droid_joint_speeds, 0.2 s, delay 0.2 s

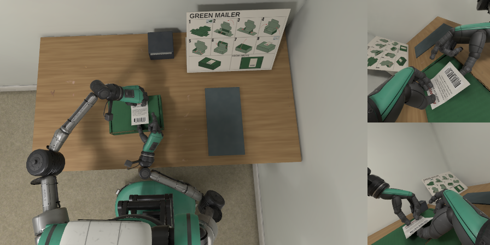R joints 26 24 -57 121 115 76 -50, 525 -42 906, 91 32 -26, 41 -77 49, 48, tips 16 4 125, 15 91 126, 6 43 74, -10 40 66, -21 39 59. L joints 93 21 -74 65 103 -71 -46, 604 -5 888, 0 0 -100, -8 100 0, 17, tips 15 -31 125, 21 -63 125, 4 -63 125, -12 -64 122, -27 -65 109. Torso joints 176. Base. Camera 324 -196 1928, 18 -1 -98, -3 -100 0

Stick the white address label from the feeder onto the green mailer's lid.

[0.00, 0.00, 0.00, 0.00, 0.00, 0.00, 0.00, 0.48, 0.003, -0.007, 0.000, 0.000, 0.000, 0.000, 0.000, 0.000, 0.000, 0.000, 0.000, 0.000, 0.000, 0.000, 0.000, -0.04, 0.16, 0.00, 0.37, -0.06, 0.05, 0.21, 0.82, 0.000, 0.000, 0.000, 0.000, 0.000, 0.000, 0.000, 0.000, 0.000, 0.000, 0.000, 0.000, 0.000, 0.000, 0.000, 0.000, 0.000, 0.000, 0.00]
